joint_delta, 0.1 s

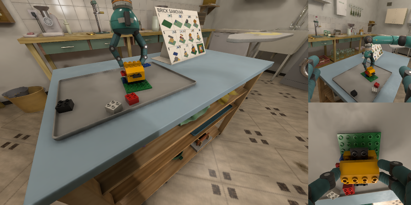R joints 83 69 -61 88 -82 93 -30, 497 -287 865, -20 10 -97, -38 -93 -1, 58, tips 0 -38 145, 12 37 146, -12 37 146. L joints 21 53 31 141 -72 54 -104, 377 175 1136, 46 -89 -7, -89 -46 4, 126, tips 0 75 145, 12 -74 147, -12 -74 147. Torso joints 431. Base. Head -46 38. Camera 163 -62 979, 55 -57 -61, -72 -70 0

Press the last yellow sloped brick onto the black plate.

R500500500500500500499485t500525494i500481497m500480496 L500500500500500500500500
